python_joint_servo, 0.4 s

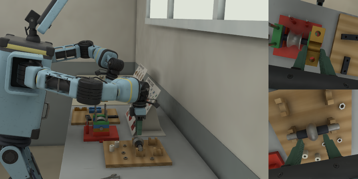R joints 94 51 -89 89 85 -85 46, 508 -327 120, -1 -1 -100, -14 -99 1, 47. L joints 113 13 -106 87 -61 87 -120, 404 36 194, -34 5 -94, 14 99 0, 28. Torso joints 501. Base. Camera 70 -1742 648, 27 94 -22, 96 -27 3
right.servo_j([1.634, 0.882, -1.557, 1.549, 1.476, -1.487, 0.809])
right.gripper.move(0.047)
left.servo_j([1.968, 0.234, -1.845, 1.510, -1.059, 1.526, -2.088])
left.gripper.move(0.028)
torso.move(0.501)
base.move(0.000, 0.000, 0.000)

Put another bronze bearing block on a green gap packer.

left.servo_j([1.960, 0.222, -1.844, 1.495, -1.062, 1.523, -2.090])
left.gripper.move(0.016)
